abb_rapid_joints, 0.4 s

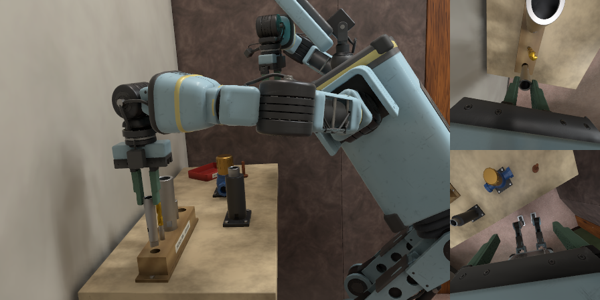R joints 152 20 -80 105 -55 101 -89, 363 -40 327, 0 0 -100, 0 -100 0, 110. L joints -3 103 37 87 101 -94 -70, 452 577 171, 0 1 -100, -97 -26 0, 23. Torso joints 357. Base. Camera -49 1241 445, 42 -88 -22, -91 -41 -8
T_ROB_R: MoveAbsJ [152.4,20.3,-80.0,105.4,-55.1,100.6,-88.9], vmax, fine, tool0;
T_ROB_R: g_MoveTo 110.0;
T_ROB_L: MoveAbsJ [-2.6,103.3,37.2,86.8,100.5,-94.0,-70.1], vmax, fine, tool0;
T_ROB_L: g_MoveTo 23.5;
Set_torso [356.8];
Set_base [0.0,0.0,0.0];

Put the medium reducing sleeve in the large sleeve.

T_ROB_L: MoveAbsJ [4.3,106.0,39.8,95.7,105.3,-100.9,-59.1], vmax, fine, tool0;
T_ROB_L: g_MoveTo 0.0;
Set_base [0.1,0.1,0.0];
